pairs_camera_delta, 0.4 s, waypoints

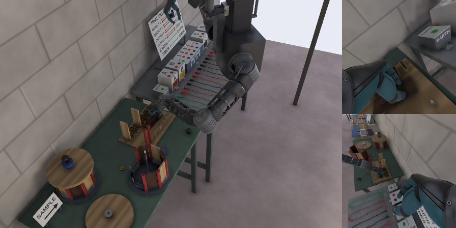R 31 -574 1887, 49 72 49, -85 51 11, 13, tips 15 27 125, 15 66 126, 6 43 74, -10 40 66. L -94 8 1977, 5 69 72, 83 37 -41, 11, tips 15 -28 124, 15 -64 125, 6 -44 74, -10 -40 66. Base. Camera 1434, -6 -70 -71

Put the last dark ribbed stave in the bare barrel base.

R: position x=+0 y=+0 z=+0 thumb thumb_x=+0 thumb_y=+0 thumb_z=+0 index index_x=+0 index_y=+0 index_z=+0 middle middle_x=+0 middle_y=+0 middle_z=-1 ring ring_x=+0 ring_y=+0 ring_z=+0 | L: position x=+1 y=+1 z=-1 rotation rx=-0.1 ry=+0.0 rz=-0.1 grip=-9 thumb thumb_x=-1 thumb_y=-6 thumb_z=+0 index index_x=+0 index_y=+5 index_z=+0 middle middle_x=+0 middle_y=+0 middle_z=+0 ring ring_x=+0 ring_y=+0 ring_z=+0
